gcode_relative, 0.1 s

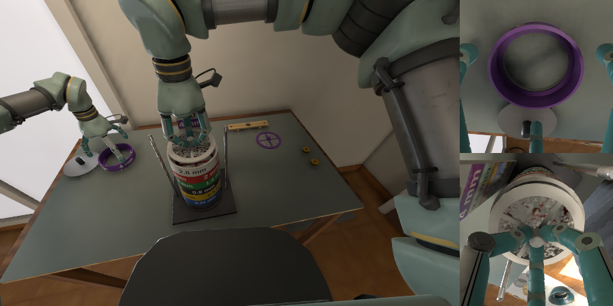R 405 74 269, 0 0 -100, -98 -19 0, 9, tips 0 -13 145, 11 6 146, -11 6 146. L 578 419 78, 0 0 -100, -70 -72 0, 138, tips 0 77 147, 66 -38 147, -66 -38 147. Base. Head -3 47. Camera 106 -2 538, 68 -4 -73, -6 -100 0

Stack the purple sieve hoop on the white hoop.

T1 G91 G1 X0.0 Y0.1 Z-5.2 A0.0 B0.0 C0.0 S7.5
T2 G91 G1 X0.2 Y0.6 Z-7.5 A0.0 B0.0 C0.0 S137.3
